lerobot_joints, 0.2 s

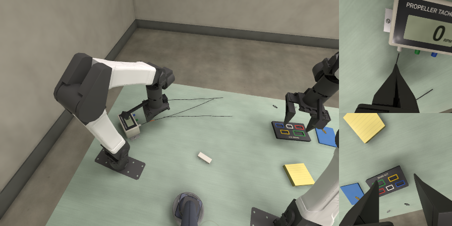R joints 1 28 71 84 89 -2, 397 -293 118, -6 2 -100, -4 100 3, 75. L joints 14 -4 127 57 90 -26, 260 270 43, 0 0 -100, 65 76 0, 0. Camera -91 28 638, 57 23 -79, 37 -93 0
{"right_j1.pos": 0.7, "right_j2.pos": 28.2, "right_j3.pos": 70.8, "right_j4.pos": 84.5, "right_j5.pos": 88.6, "right_j6.pos": -1.6, "right_grip.pos": 100, "left_j1.pos": 14.3, "left_j2.pos": -4.0, "left_j3.pos": 126.6, "left_j4.pos": 57.4, "left_j5.pos": 90.1, "left_j6.pos": -26.3, "left_grip.pos": 0}

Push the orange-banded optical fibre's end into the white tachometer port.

{"right_j1.pos": 0.7, "right_j2.pos": 28.2, "right_j3.pos": 70.8, "right_j4.pos": 84.5, "right_j5.pos": 88.6, "right_j6.pos": -1.6, "right_grip.pos": 100, "left_j1.pos": 14.3, "left_j2.pos": -3.4, "left_j3.pos": 126.6, "left_j4.pos": 57.6, "left_j5.pos": 90.1, "left_j6.pos": -26.2, "left_grip.pos": 0}
